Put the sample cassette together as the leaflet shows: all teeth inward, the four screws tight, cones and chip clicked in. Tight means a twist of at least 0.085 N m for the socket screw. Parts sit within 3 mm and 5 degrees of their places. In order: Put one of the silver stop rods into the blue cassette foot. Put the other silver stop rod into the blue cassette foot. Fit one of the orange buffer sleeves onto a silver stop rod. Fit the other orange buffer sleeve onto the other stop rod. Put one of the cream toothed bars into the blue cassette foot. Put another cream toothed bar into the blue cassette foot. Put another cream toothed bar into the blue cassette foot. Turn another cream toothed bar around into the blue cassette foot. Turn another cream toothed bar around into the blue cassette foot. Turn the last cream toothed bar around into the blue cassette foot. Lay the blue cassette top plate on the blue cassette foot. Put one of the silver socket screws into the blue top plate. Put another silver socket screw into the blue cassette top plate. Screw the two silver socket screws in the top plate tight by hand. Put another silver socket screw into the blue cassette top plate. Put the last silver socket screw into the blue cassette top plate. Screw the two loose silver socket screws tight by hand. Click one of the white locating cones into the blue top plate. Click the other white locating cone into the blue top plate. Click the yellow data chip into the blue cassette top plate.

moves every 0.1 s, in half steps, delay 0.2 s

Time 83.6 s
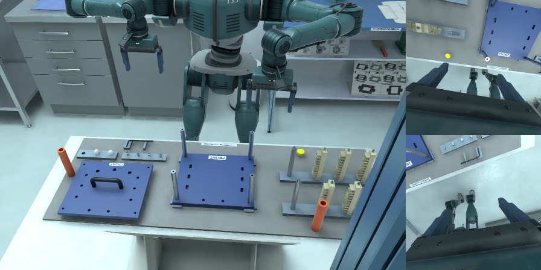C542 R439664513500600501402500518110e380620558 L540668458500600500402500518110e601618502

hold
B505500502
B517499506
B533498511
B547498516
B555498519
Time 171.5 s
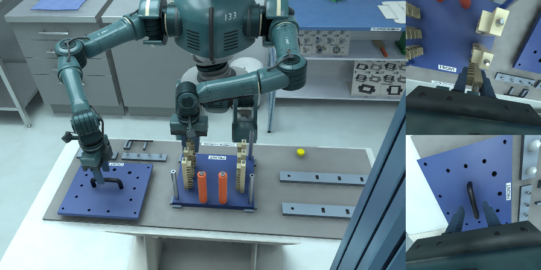C542 R412706427500600500509500600042e386637496 L479701450499600500401499511027e554636460

L500500500
hold
L500492500
L500478500
L500458500
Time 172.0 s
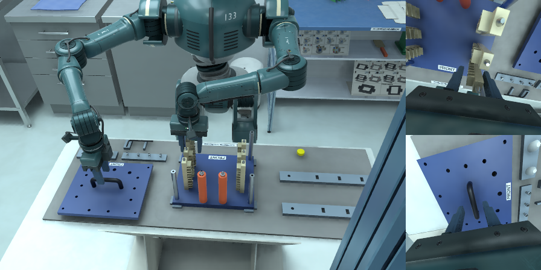C542 R412706427500600500509500600042e386637496 L479702450499600500401499511044e554636460

L496438502
L488424508500500500482
L475422513
L458442522
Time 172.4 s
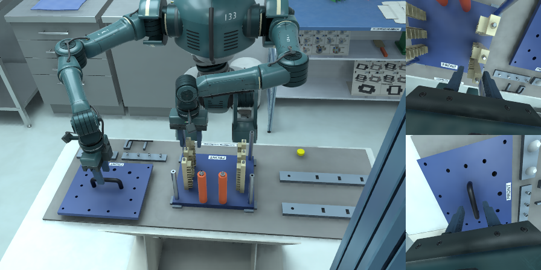C542 R412706427500600500509500600042e386637496 L479694450499600500401499510044e554632460

L440478530
L429520537
L425558538
L428584535
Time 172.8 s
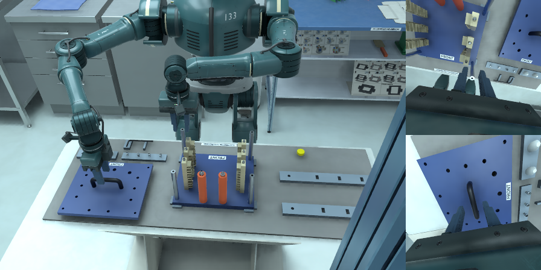C542 R412706427500600500509500600042e386637496 L471682454499600500401499510026e546626461

L433600532
L447604525
L464602517
L482586508
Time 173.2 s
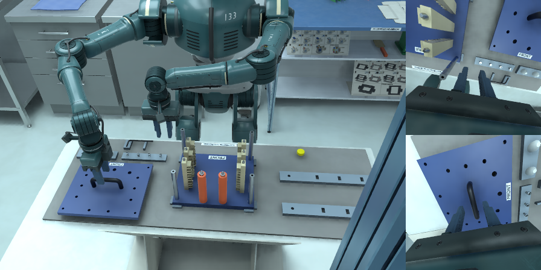C542 R412706427500600500509500600042e386637496 L456697462499600501401499510026e531635465

L492568503
L497546500
L500528500
L500514500
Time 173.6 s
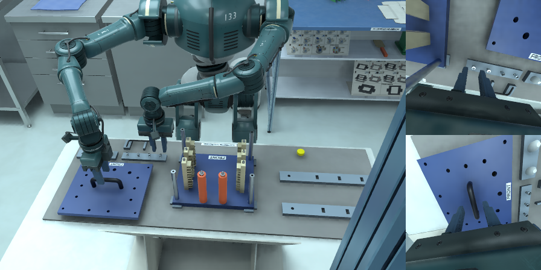C542 R412706427500600500509500600042e386637496 L451715464499600500401499511026e525645468

hold
hold
hold
hold
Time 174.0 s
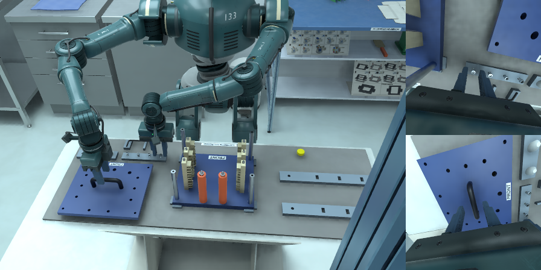C542 R412706427500600500509500600042e386637496 L451719464499600500401499511026e524647469

hold
L501504498
L501506498500500500474
hold
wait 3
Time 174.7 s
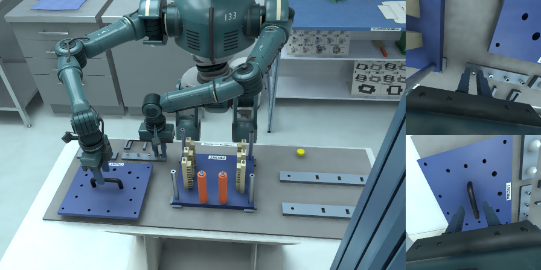C542 R412706427500600500509500600042e386637496 L451720464499600500401499511011e524647469

hold
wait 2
R502518501500502500500
R502534501
R502540501
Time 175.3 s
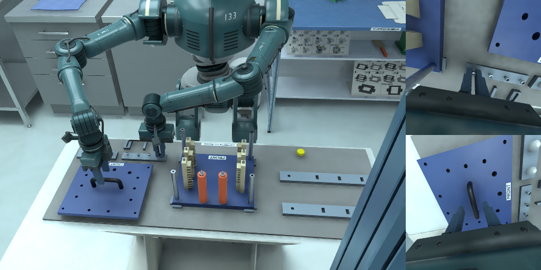C542 R412706427500600500509500600042e386637496 L451720464499600500401499511008e524647469

R500534500
R500522500
R500512500
hold
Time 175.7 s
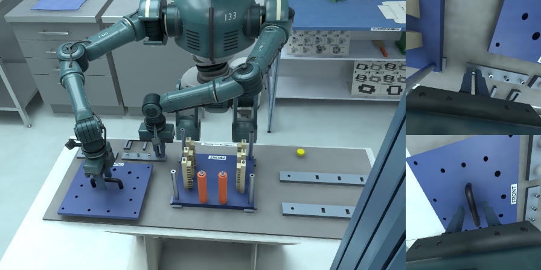C542 R412713427500600500510500600042e387640496 L451720464499600500401499511008e524647469

hold
R500498500500500500460
R500498500500500500460
R500500500500500500460
hold
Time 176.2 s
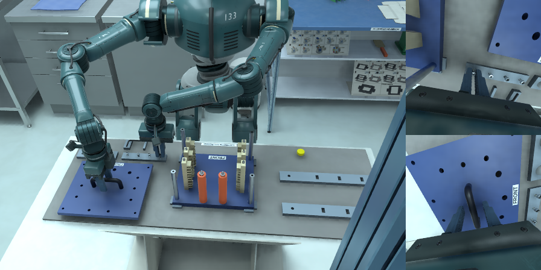C542 R412714427500600500510500600041e387640495 L451720464499600500401499511008e524647469

hold
hold
hold
hold
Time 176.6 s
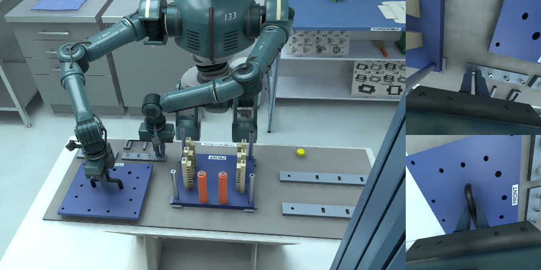C542 R412714427500600500510500600014e387640495 L451720464499600500401499511008e524647469

L500488500
L500472500
L504448498
L508430497
L523410491501496498500
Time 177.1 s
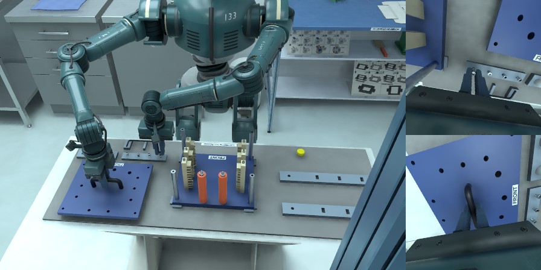C542 R412714427500600500510500600014e387640495 L451716464499600500401499511008e525646468

R500498500 L541398483501486498500
R500486500 L559394474502452501500
R502470501 L574398469500420500500
R504444498 L588402465501410498500
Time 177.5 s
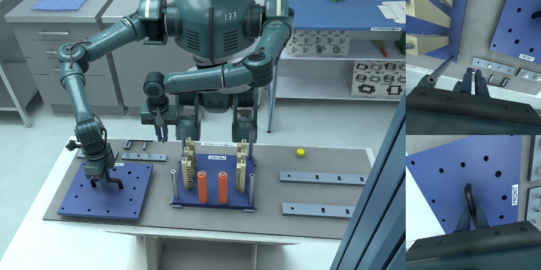C542 R412714427500600500510500600014e387640495 L457697461499600500400499503008e531636465

R511422499 L595408463501418498500
R528398501 L602422458500426500500
R550390506 L605436458500428500500
R576392507 L610452458500412500500
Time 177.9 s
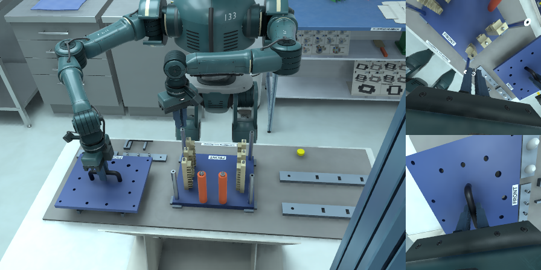C542 R413703427500600501510499600014e387637496 L475677454499600500416499445008e549624461

R596404511 L613466455501396498500
R611418511 L617482453501388498500
R621436512 L624492451500390500500e601488526
R629456513 L628498452500392500500
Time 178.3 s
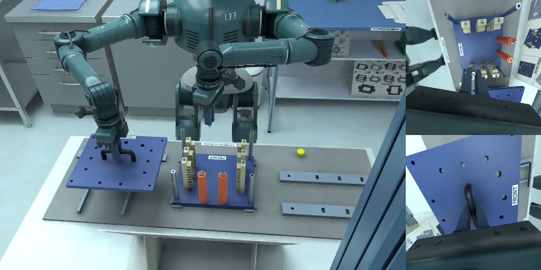C542 R430683429500600500510500599014e389629493 L498668444499600499468499405008e569619462

R634470512e565478455 L630500450500392500500
R634484515e574482453 L628502449500392500500
R634490512e584484454 L628500449500394500500
R633494514 L623500452501400498500
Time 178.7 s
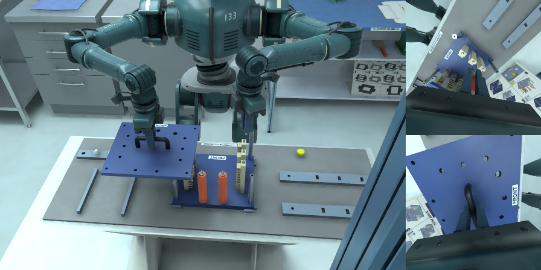C542 R457675431500600500510500599014e401624484 L525668434499600499545499411008e589618468

R627494512 L614500456501406498500
R616494512 L595500463498420499500
R599496511 L576500470498434499500
R572502509 L551500481498456499500
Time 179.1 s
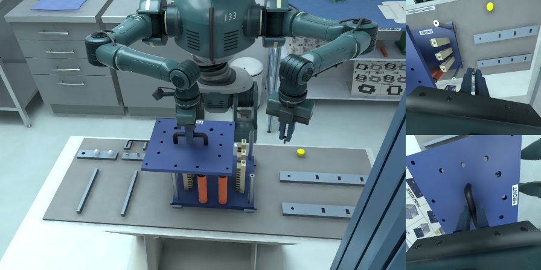C542 R484675434500600500510500599014e419622476 L550668424500600500592500462008e602619476

R546510505 L530498489500474500500
R521512503 L511498496
R507508501 L503498500
R500502500
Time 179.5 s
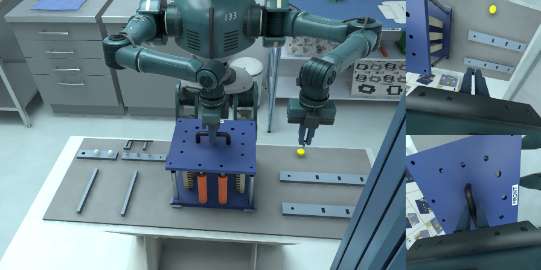C542 R498677436500600500510500600014e432622472 L559668420500600500599500490008e606620479

hold
hold
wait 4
R500492503 L500500503
hold
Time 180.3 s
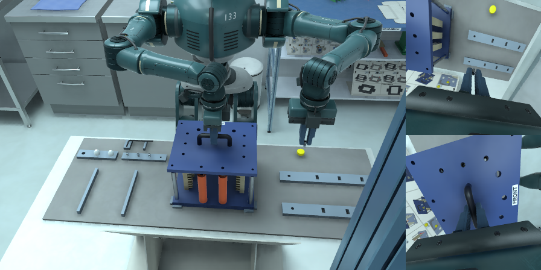C542 R498678435500600500510500600014e433623472 L559668420500600499599500490008e606619479

hold
R499494502
hold
hold
R502500501
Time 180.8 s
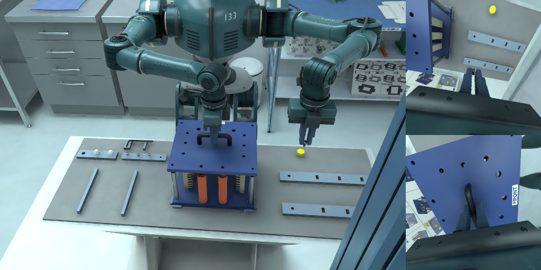C542 R498678436500600500510500600014e433623472 L559668420500600499599500489008e607620479

R502504501
R500508503
R500508503
R500508503
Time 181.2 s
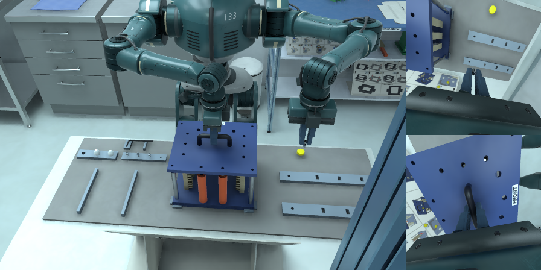C542 R498679436500600500510500600014e433624472 L559668420500600500599500489008e607620479

R502506501
R500502500
hold
hold
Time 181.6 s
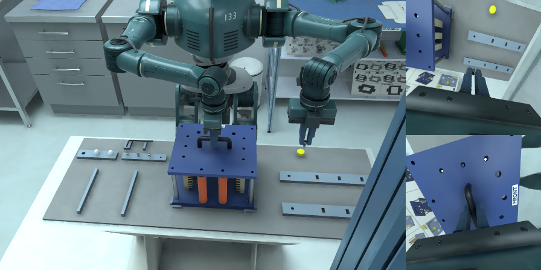C542 R498682436500600500510500600014e432625472 L559668420500600500599500489008e607620479

hold
hold
R500502500500500500518
hold
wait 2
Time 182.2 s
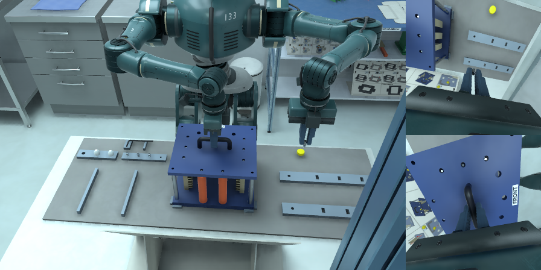C542 R498682436500600500510500600019e433625472 L559668420500600499599500489008e607620479

hold
hold
R499492502 L489502498500484500500
R500480500 L474506493500460500500
R496464502 L455512488500434500500e467490477
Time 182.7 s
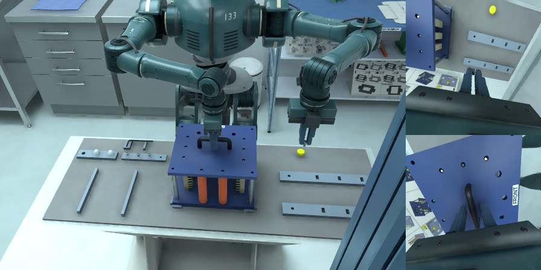C542 R498683436500600500510500600032e433625472 L559668420500600499599500489008e607620479

R490448505 L441516483500412500500
R471444512500486500494 L433516482500400500500
R445454521500464500500 L431518483500396500500
R417474532500450500500 L431520483500394500500
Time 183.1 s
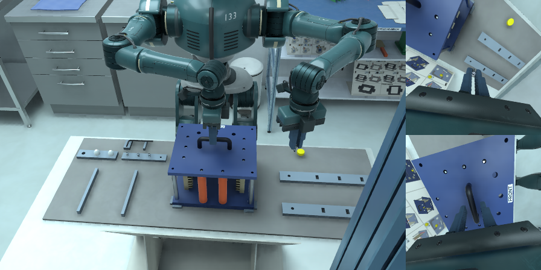C542 R498676436500600500510500600032e432622472 L551670418501600500595499533008e601618474

R398498539500444500500 L429520481500392500500
R391524544500440500500 L429518481498394499500
R391546544502436501500 L433516482498398499500
R395562542502436501500 L445518487499414502500
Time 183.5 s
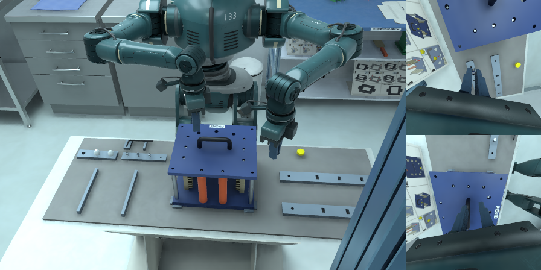C542 R482670442500600499478501598026e416620477 L537674414501600501546499589008e589619468

R400570540502438501500e411534561 L461518490499438502500
R402574540502440501500e416532567 L478518495499464502500
R404576539502442501500 L490514497500484500500
R404576539500444500500 L498510499
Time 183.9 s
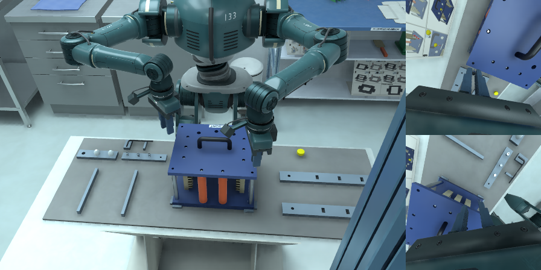C542 R460681451500600500437501578026e395627489 L525678411501600500487500599008e578620464

R405576537500444500500
R408572537500444500500
R415570535502444501500
R424566530502452501500
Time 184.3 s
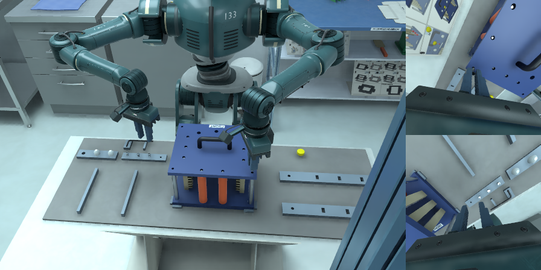C542 R440697459501600500411501546026e380634504 L524680411501600500479500598008e577620463

R438562523500464500500
R457554516499478502500
R478548507499490502500
R493538502
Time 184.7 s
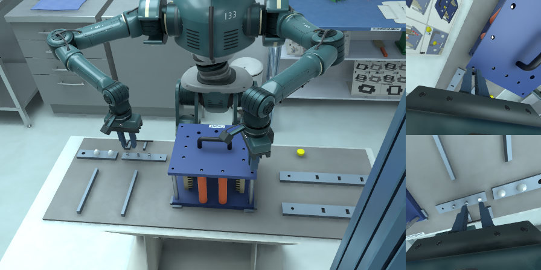C542 R424711466501600501401501514026e373638518 L524680411501600500480500598008e577620463

R497524500
R500510500
R500504500
hold
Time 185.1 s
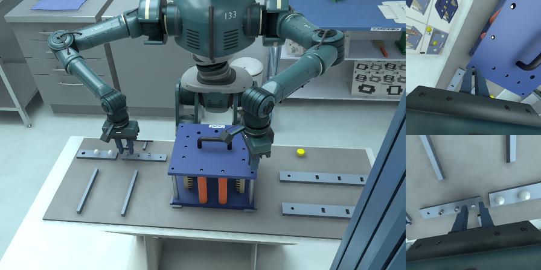C542 R421719467500600500400500509026e372641519 L524680411501600500480500598008e577620463

hold
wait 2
R501502498
R501504498500500500474
hold
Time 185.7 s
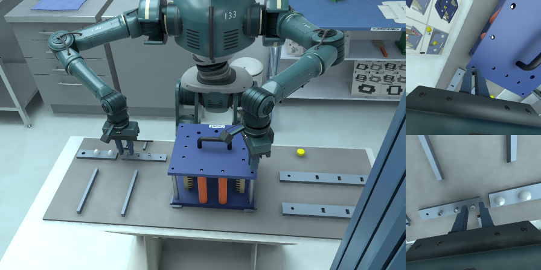C542 R421720467500600500400500510026e372641519 L524680411501600500480500598008e577620463

R500502500
hold
hold
hold
